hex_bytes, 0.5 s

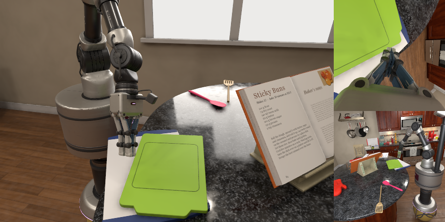R -118 393 532, 0 88 -47, -63 -37 -68, 0. Camera 503, -1 45 89, 100 1 0

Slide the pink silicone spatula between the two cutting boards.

8EECE3B158AF89DE28FFF
